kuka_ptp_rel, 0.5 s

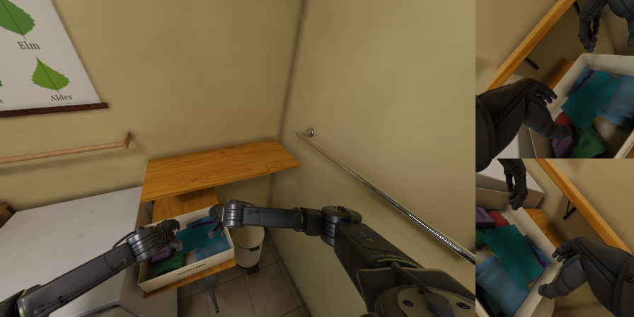R joints 47 37 -72 108 21 -65 58, 516 -80 164, 7 2 -100, 96 26 7, 56, tips 13 5 105, 18 74 106, 3 74 105, -11 74 102, -23 75 92. L joints 55 40 -83 109 23 -63 65, 510 84 165, 6 -2 -100, -97 25 -6, 57, tips 13 -5 105, 18 -74 106, 3 -74 105, -11 -75 102, -23 -76 92. Torso joints 804. Base. Head -20 35. Camera 137 -30 751, 76 -28 -58, -34 -94 0

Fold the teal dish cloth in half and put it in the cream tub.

R: PTP_REL {A1 3.36, A2 2.63, A3 3.09, A4 6.91, A5 6.61, A6 -6.94, A7 -1.22}
R: GRIP(71.5)
R: SET_thumb({thumb_x 0.0, thumb_y -4.9, thumb_z 0.1})
R: SET_index({index_x 0.1, index_y 5.2, index_z 0.1})
R: SET_middle({middle_x 1.0, middle_y 5.1, middle_z 0.0})
R: SET_ring({ring_x 0.1, ring_y 4.6, ring_z 0.1})
R: SET_little({little_x 0.0, little_y 4.8, little_z -2.0})
L: PTP_REL {A1 3.56, A2 7.03, A3 3.07, A4 8.46, A5 8.16, A6 -4.13, A7 -3.07}
L: GRIP(72.1)
L: SET_thumb({thumb_x 0.0, thumb_y 4.9, thumb_z 0.1})
L: SET_index({index_x 0.0, index_y -5.8, index_z 0.1})
L: SET_middle({middle_x 0.0, middle_y -5.7, middle_z 0.0})
L: SET_ring({ring_x -0.2, ring_y -5.9, ring_z 0.1})
L: SET_little({little_x 0.0, little_y -4.0, little_z -2.1})
